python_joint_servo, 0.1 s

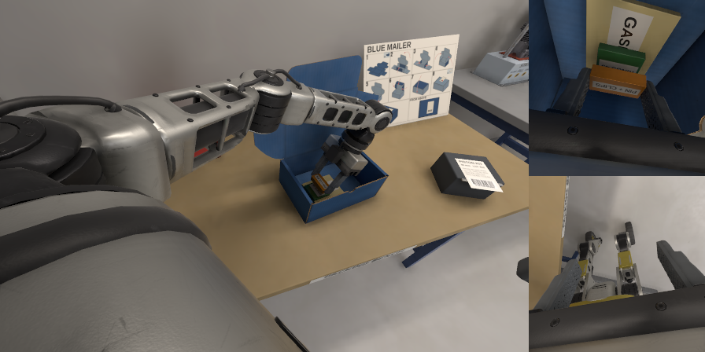R joints 102 44 -78 125 109 -102 84, 321 -139 312, -1 0 -100, -1 -100 0, 91. L joints 77 15 -101 44 94 -97 6, 496 197 55, -40 18 -90, -41 -91 0, 59. Torso joints 472. Base. Head 43 49. Camera 97 53 522, 48 45 -75, 68 -73 0
right.servo_j([1.782, 0.773, -1.361, 2.178, 1.911, -1.773, 1.465])
right.gripper.move(0.091)
left.servo_j([1.341, 0.261, -1.754, 0.772, 1.637, -1.696, 0.103])
left.gripper.move(0.059)
torso.move(0.472)
base.move(0.000, 0.000, 0.000)
head.move(0.746, 0.851)

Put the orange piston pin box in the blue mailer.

left.servo_j([1.313, 0.239, -1.755, 0.720, 1.625, -1.676, 0.076])
left.gripper.move(0.055)
head.move(0.745, 0.851)
